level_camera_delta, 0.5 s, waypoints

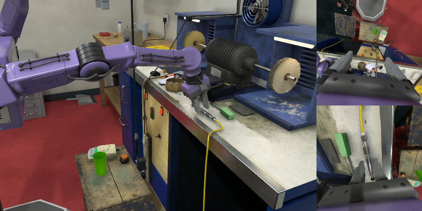R 170 432 937, 30 94 15, -85 34 -40, 28. L -217 75 1103, 0 100 0, -40 0 92, 94. Camera 1301, 0 41 91, 100 -1 0

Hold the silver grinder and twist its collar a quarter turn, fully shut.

R483514492494500511490 L505510493497498497500
